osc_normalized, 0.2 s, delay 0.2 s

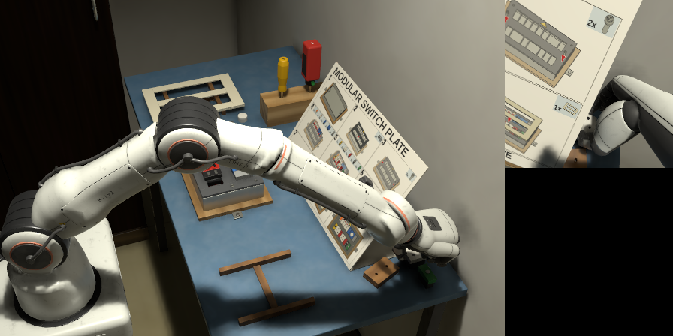R 822 -83 41, 4 25 -97, 100 1 5, 22, tips 21 37 176, 21 97 178, 9 64 89, -14 59 80, -31 59 73. Base. Camera 189 -878 1155, 23 70 -67, 95 -31 -1

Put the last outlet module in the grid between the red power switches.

[-0.003, -0.001, 0.075, 0.000, 0.000, 0.000, 0.89, -0.001, -0.003, 0.006, 0.000, 0.000, 0.000, 0.000, 0.000, 0.000, -0.006, 0.009, -0.002, 0.000, 0.000, 0.000, 0.000, 0.000, 0.000]
